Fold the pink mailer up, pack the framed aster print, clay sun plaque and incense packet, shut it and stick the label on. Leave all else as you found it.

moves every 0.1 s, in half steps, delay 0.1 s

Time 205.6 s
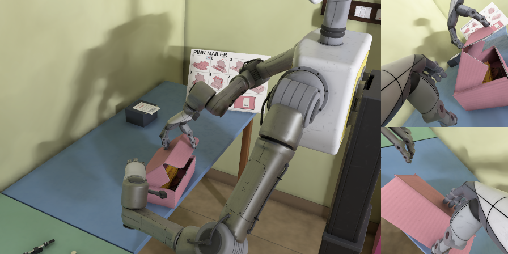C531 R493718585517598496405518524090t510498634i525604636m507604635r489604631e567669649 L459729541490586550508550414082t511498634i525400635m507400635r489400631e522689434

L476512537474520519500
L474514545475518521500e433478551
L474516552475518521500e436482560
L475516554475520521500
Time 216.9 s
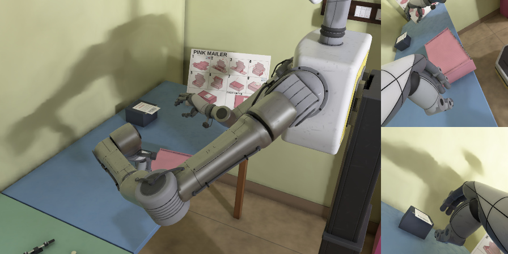C531 R492729679437562548451421538041t514522634i525579635m507579635r489579631e608672664 L463723534496599485477485404016t515469634i525435635m506437635r489437631e488660440

L502500499t501495500i500505500m500505500r500505500
L501500497t501495500i500505500m500505500r500505500
Lt501495500i500505500m500504500
Lt501495500i500505500
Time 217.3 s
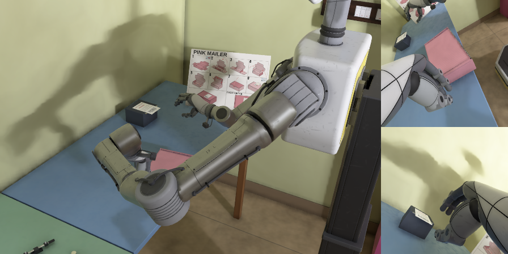C531 R492729679437562548451421538041t514522634i525579635m507579635r489579631e608673664 L463724534496599485477485404004t516462634i525442636m507443636r489443631e488660440

Lt501495500i500503500
Lt501495500
Lt501495500 B502495504
Lt501494498i499504498m500502499 B508483512
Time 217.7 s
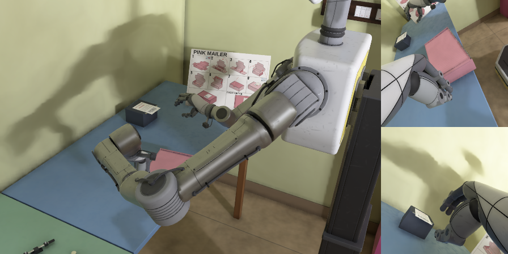C531 R492729679437562548451421538041t514522634i525579635m507579635r489579631e608673664 L463724534496599485477485404000t517457634i525445636m506445635r489444631e488660440

Lt502479491i497512494m499506496 B514469521
R502504511500500500500 Lt502479491i497513495m499507497 B519458528
Lt501489496i498508497m500503499 B522453531
Lt500499500i499503499m501499501 B522454531
